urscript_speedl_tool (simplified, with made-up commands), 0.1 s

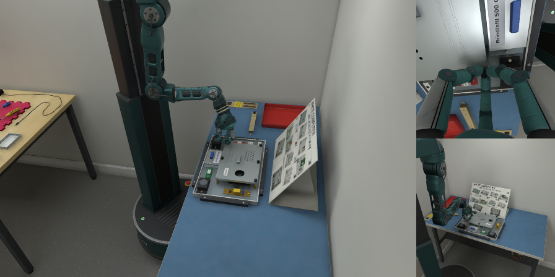R 39 973 1225, 0 100 1, -65 0 76, 8, tips 0 -14 152, 9 5 151, -11 6 152. Base. Camera 1043, -3 62 79, 100 5 0

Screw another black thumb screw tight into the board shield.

speedl(in_tool([-0.012, -0.002, -0.005, -0.08, -0.02, 2.13]), a=5)
rq_move(255)
set_thumb([0.000, 0.005, -0.013])
set_index([0.000, 0.000, 0.000])
set_middle([0.011, -0.006, -0.010])
set_base([0.000, 0.000, 0.00])
